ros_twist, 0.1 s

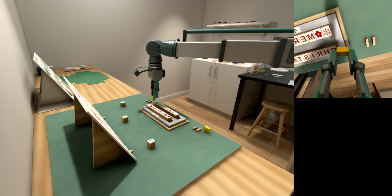R 457 -645 84, 0 0 -100, -24 -97 0, 21. Base. Camera 899 -44 370, -51 -77 -38, -83 55 -1

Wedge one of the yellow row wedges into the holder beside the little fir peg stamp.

twist: {linear: {x: 0.064, y: 0.265, z: -0.003}, angular: {x: -0.02, y: 0.01, z: -1.72}}
gripper: {position: 0.012}
cmd_vel: {linear: {x: 0.000, y: 0.000}, angular: {z: 0.00}}
